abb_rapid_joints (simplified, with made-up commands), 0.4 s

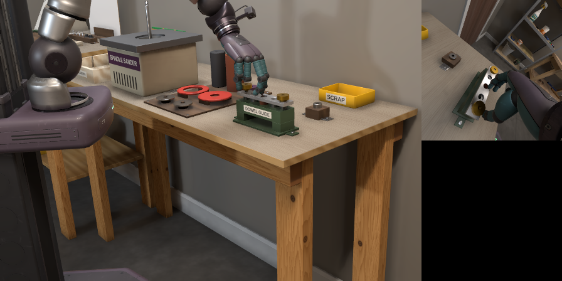R joints -16 23 10 108 -53 54 113, 504 86 97, 0 0 -100, 61 -79 0, 52, tips 12 9 124, 24 76 125, 6 76 125, -10 40 66, -21 39 59. Torso joints 559. Base. Camera 411 -1158 421, -1 94 -34, 100 -1 -6
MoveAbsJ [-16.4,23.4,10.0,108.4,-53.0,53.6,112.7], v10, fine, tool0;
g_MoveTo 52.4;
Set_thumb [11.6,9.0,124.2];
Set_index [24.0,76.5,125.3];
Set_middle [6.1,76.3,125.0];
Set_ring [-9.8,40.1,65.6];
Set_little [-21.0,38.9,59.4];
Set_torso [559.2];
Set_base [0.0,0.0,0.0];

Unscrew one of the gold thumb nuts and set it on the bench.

MoveAbsJ [-17.5,27.4,10.0,102.1,-52.2,55.8,111.4], v80, fine, tool0;
g_MoveTo 42.3;
Set_thumb [13.8,19.6,123.9];
Set_index [24.1,76.8,125.2];
Set_middle [5.8,76.8,125.5];
Set_ring [-9.9,40.1,65.8];
Set_little [-21.0,39.6,58.6];
Set_base [0.0,-0.1,0.0];
